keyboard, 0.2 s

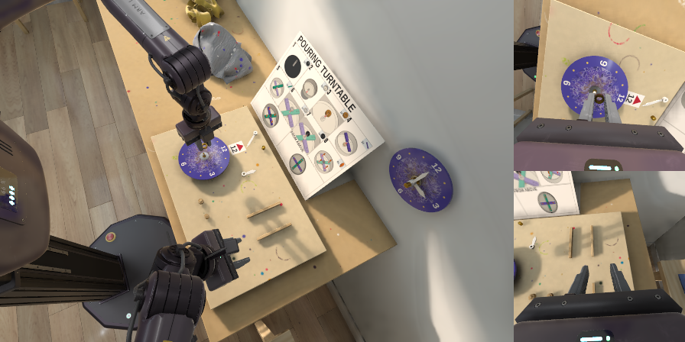R 3 643 90, 56 79 27, 44 0 -90, 39. L -112 666 399, 0 100 1, 79 -1 62, 18. Base. Camera 767, 6 90 43, 100 -7 0

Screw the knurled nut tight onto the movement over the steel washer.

L> a5 f11 s10 x9
